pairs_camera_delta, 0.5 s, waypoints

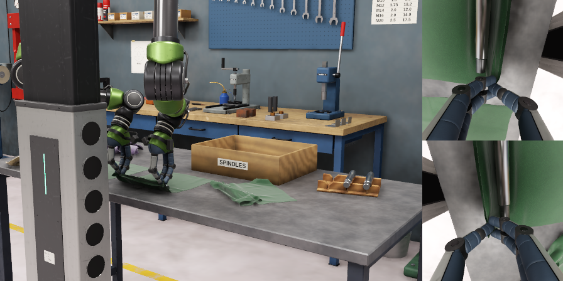R -155 122 1675, 1 98 20, 62 -17 77, 0, tips 0 -6 145, 12 2 146, -12 2 146. L -309 100 1793, 2 98 20, -62 17 -77, 0, tips 0 1 143, 12 -3 147, -12 1 145. Base. Camera 458, 0 -99 -17

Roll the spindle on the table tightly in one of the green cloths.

R: position x=+24 y=-6 z=+28 rotation rx=-0.3 ry=-0.4 rz=-0.4 grip=+1 thumb thumb_x=+0 thumb_y=+29 thumb_z=-19 index index_x=+0 index_y=-23 index_z=-14 middle middle_x=+0 middle_y=-22 middle_z=-14 | L: position x=+22 y=-7 z=+31 rotation rx=+0.0 ry=+0.0 rz=+0.1 grip=+1 thumb thumb_x=+0 thumb_y=-24 thumb_z=-16 index index_x=+0 index_y=+25 index_z=-15 middle middle_x=+0 middle_y=+20 middle_z=-12 | base forward=+0 left=+0 turn_left=+0.0
